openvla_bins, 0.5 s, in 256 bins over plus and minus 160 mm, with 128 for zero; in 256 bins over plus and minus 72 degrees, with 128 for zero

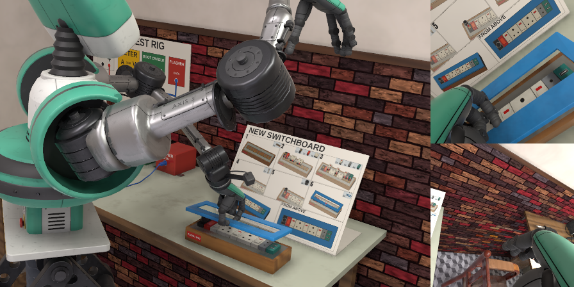R 201 -190 1074, -6 95 31, 92 -6 38, 96, tips 15 -12 123, 21 106 124, 4 106 125, -13 107 122, -28 104 102. L 40 222 1454, -13 97 21, -57 10 -82, 13, tips 17 -27 107, 18 -65 108, 6 -45 62, -10 -42 56, -22 -41 51. Base. Camera 744, 6 -95 -31

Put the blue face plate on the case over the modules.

128 128 128 128 128 128 255 128 128 128 128 128 128 128 128 128 128 128 128 128 128 128 128 143 133 129 127 128 0 128 128 128 128 128 128 128 128 128 128 128 128 128 128 128 128 128 128
